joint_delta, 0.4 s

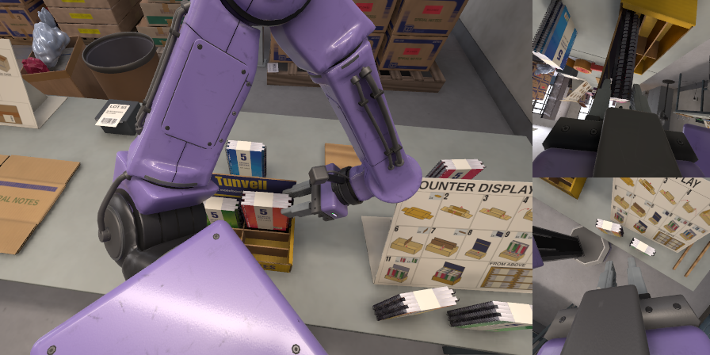R joints 153 62 55 105 -8 -105 -11, 432 -224 434, 4 42 -91, 100 -10 0, 22. L joints 145 9 27 123 -8 -97 39, 299 233 206, -47 55 -69, -70 -71 -9, 34. Torso joints 757. Base. Head 52 55. Camera 95 57 682, 35 45 -82, 78 -62 0

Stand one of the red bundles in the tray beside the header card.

R500501500500500500500500 L480496495500478525501490 B500500500
